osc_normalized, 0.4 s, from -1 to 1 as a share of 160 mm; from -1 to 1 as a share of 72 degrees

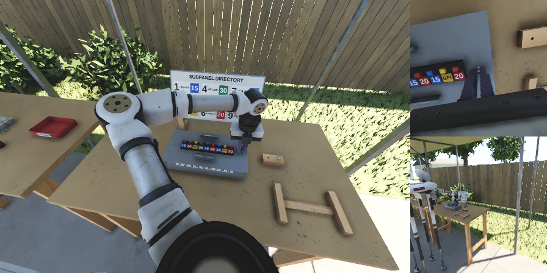R 666 -63 106, 0 0 -100, 7 -100 0, 8. Base. Head 10 46. Camera 249 14 585, 69 12 -72, 18 -98 0

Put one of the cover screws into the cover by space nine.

[0.001, 0.001, -0.015, 0.000, 0.000, 0.000, 1.00, 0.000, 0.000, 0.000, 0.000, 0.000]
